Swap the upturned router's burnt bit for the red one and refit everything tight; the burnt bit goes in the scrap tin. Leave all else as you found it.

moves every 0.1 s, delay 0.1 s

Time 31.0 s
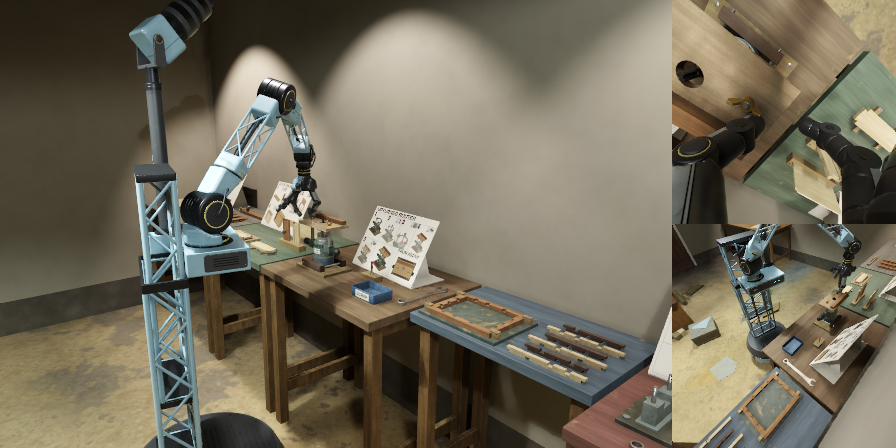C514 R462619805500600500405500531035t500468677i530625657m500526678r470625657e446490707

R500499474t500504499
R511499475
R519500483t500501500
R525500492
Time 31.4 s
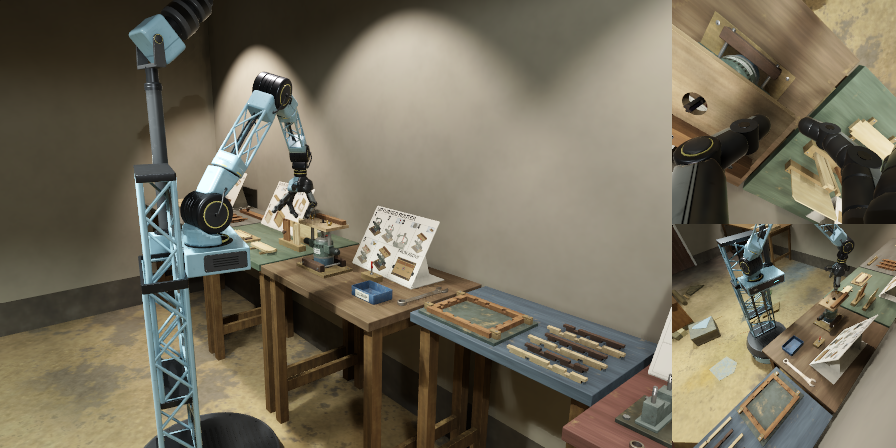C514 R459619797501600500405500531030t500473675i530625657m500526678r470625657e444485701

R525500504t500497501
R522500514
R512501521
R501500523
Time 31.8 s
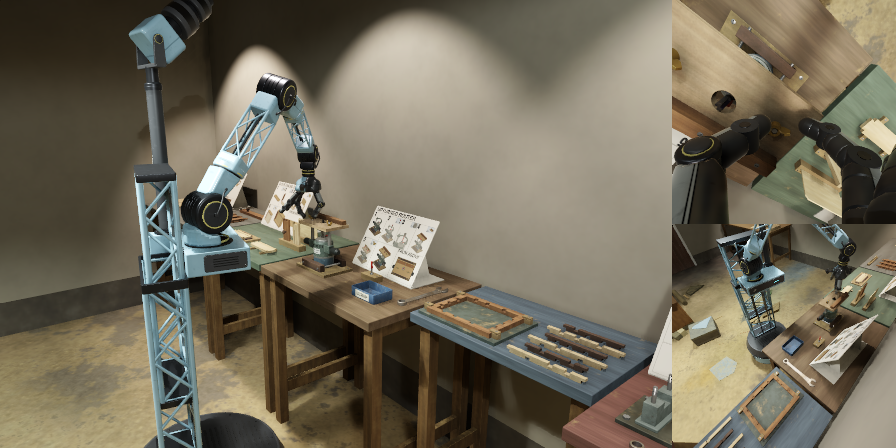C514 R469619796500600500405500531030t500473676i530625657m500526678r470625657e448487701

R500501515501500501500t500499500
R508501503502500504500
R512502494502500505500
R508500495502500504500
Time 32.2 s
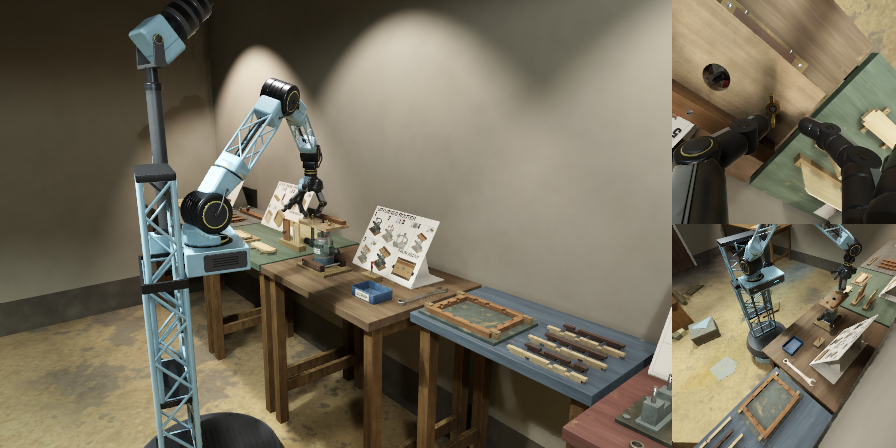C514 R471619802498600501405498531031t500472676i530625657m500526678r470625657e451491704

hold
hold
R501500499
hold
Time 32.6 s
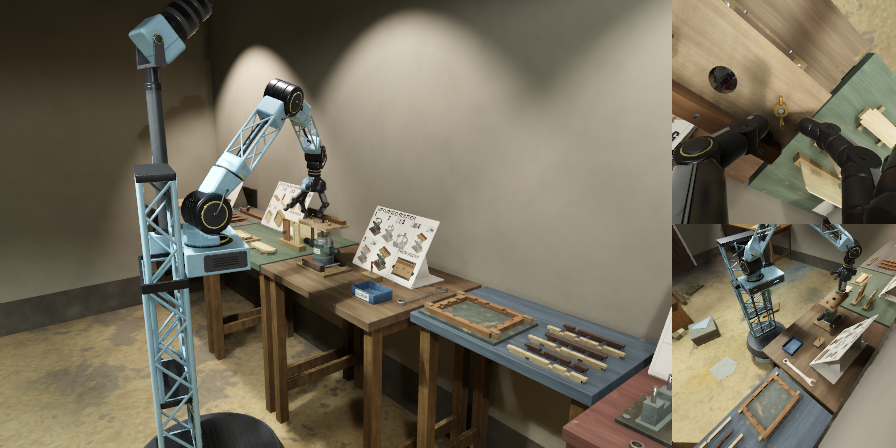C514 R472620801494600502405494531031t500471676i530625657m500526678r470625657e454492702

hold
R500500500500497500500t500504500m500496500
R499500499500493500500t500505500m500495500
R499500499500492500500t500505500m500495500
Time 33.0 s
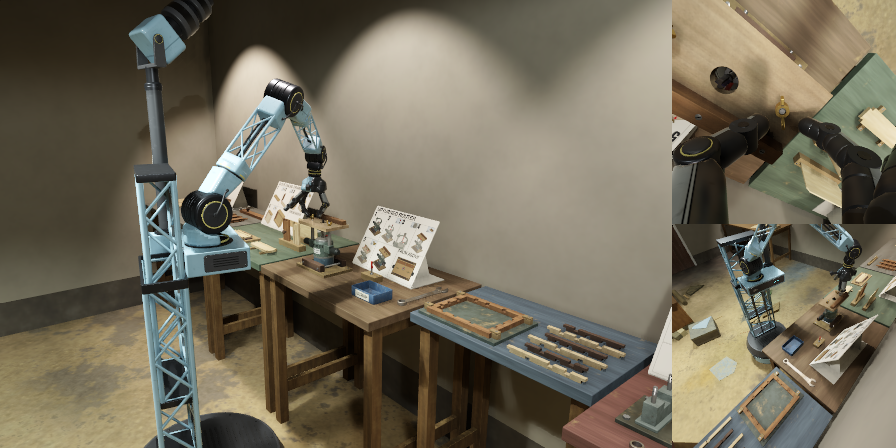C514 R473620801494600502405494530030t500472676i530625657m500526678r470625657e454492702

Rt500505500m500495500
Rt500505500m500495500
Rt500505500m500495500
Rt500505500m500495500
